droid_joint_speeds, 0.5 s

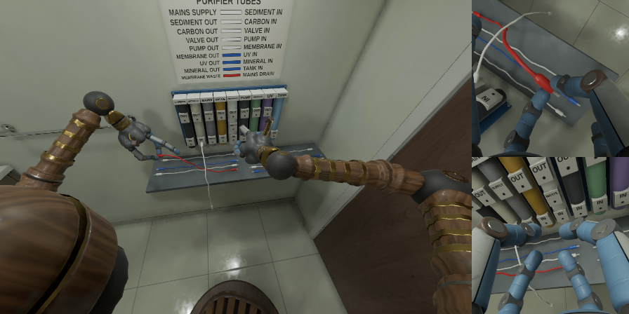R joints 31 80 -93 133 15 -72 -124, 657 126 1160, 78 51 -36, -8 -49 -87, 40, tips 0 -30 179, 30 0 179, 0 30 179, -30 0 179. L joints 89 66 -67 112 91 -104 26, 538 523 1077, 16 -32 -93, -98 -13 -12, 8, tips 0 13 177, 117 0 177, 0 -14 177, -116 0 177. Torso joints 338. Base. Head 15 44. Camera 115 24 1586, 69 19 -70, 26 -97 0

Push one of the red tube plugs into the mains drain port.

[0.00, 0.00, 0.00, 0.00, 0.00, 0.00, 0.00, 0.80, 0.000, 0.000, 0.000, 0.000, 0.000, 0.000, 0.000, 0.000, 0.000, 0.000, 0.000, 0.000, 0.13, -0.24, 0.54, 0.28, 0.43, 0.34, -0.18, 1.00, 0.000, 0.000, 0.000, 0.000, 0.000, 0.000, 0.000, 0.000, 0.000, 0.000, 0.000, 0.000, -0.001, 0.000, 0.000, 0.000, 0.00, 0.00]
